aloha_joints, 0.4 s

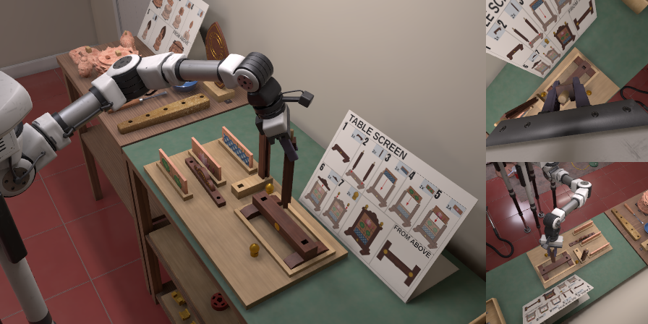R joints 11 106 76 78 90 86 -32, 639 -520 305, 21 -36 -91, -86 -51 0, 24. Torso joints 629. Base. Camera -207 -950 1043, 64 43 -63, 56 -83 0
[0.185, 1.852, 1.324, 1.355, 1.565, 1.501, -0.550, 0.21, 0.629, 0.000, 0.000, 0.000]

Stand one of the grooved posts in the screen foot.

[0.326, 1.787, 1.268, 1.118, 1.443, 1.511, 0.121, 0.00, 0.629, 0.000, 0.000, 0.000]
